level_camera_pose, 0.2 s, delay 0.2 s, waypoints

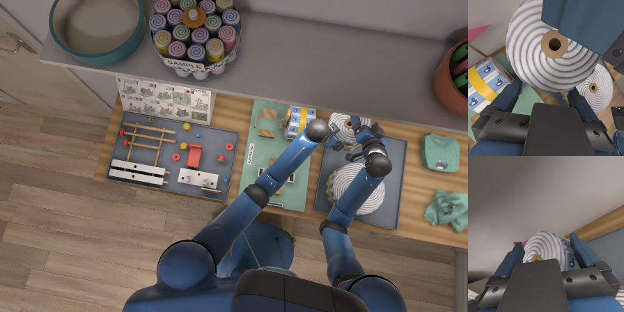R 484 1017 364, 11 50 86, 87 37 -33, 94. L 377 1073 317, 50 85 16, 51 -14 -85, 94. Base. Camera 1312, 0 98 22, 100 0 0
R621754341511550586587537467094 L594768329550585516551486415094 B500500500

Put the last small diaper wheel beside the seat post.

R596741343508547588598513484094 L579759329572567516553462424094
